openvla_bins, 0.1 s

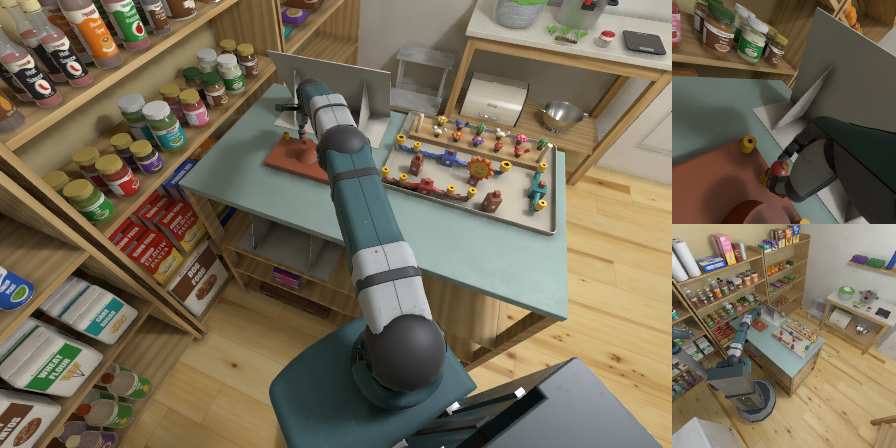R -118 -320 1069, -15 60 78, -3 -80 61, 12, tips 15 28 124, 15 65 125, 6 45 64. Base. Head -29 54. Camera 768, 0 -58 -81

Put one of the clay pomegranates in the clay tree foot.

128 128 128 128 128 128 0 128 125 128 128 131 129 128 128 128 128 128 128 128 128
